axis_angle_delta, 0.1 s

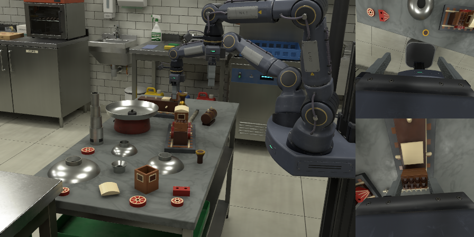R 575 -539 891, 0 -1 -100, -20 -98 1, 53. L 428 121 1132, 0 0 -100, 0 -100 0, 110. Base. Camera 495 1516 1441, 3 -95 -31, -100 -4 3

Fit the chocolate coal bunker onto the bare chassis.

right position: -0.1 0.1 -1.5; rotation: 0.70 0.69 0.16 0.3; gripper: 4.3
left position: 0.0 0.0 0.0
base: 0.0 0.0 0.0
